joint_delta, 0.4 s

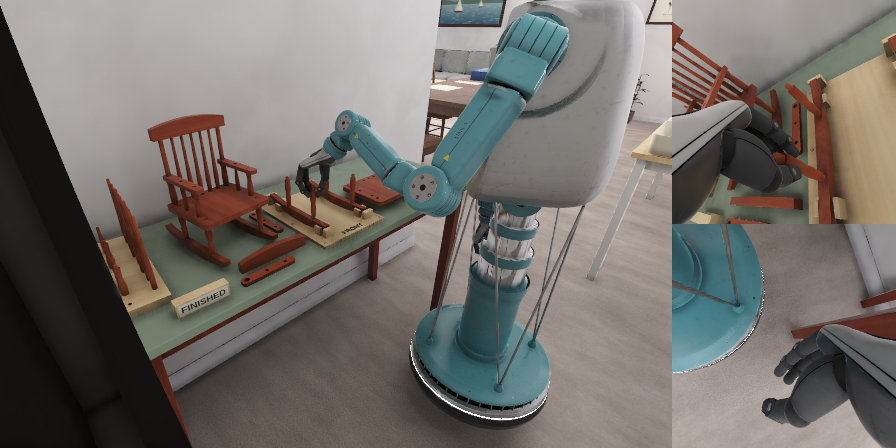R joints 5 33 -81 54 -158 23 -123, 30 -301 465, -67 -6 -74, 74 7 -67, 30, tips 15 24 124, 21 69 125, 4 69 125. L joints 25 25 -25 106 5 -82 38, 521 241 845, 2 5 -100, -98 -18 -3, 8, tips 15 -36 124, 24 -58 125, 7 -60 125. Torso joints 320. Base. Camera 49 1034 1260, 39 -78 -49, -89 -45 0

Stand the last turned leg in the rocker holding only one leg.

R500501500501500501500501t500500500i500500500m500500500 L497498498490497509501492t501493498i498504499m500504498 B500500500
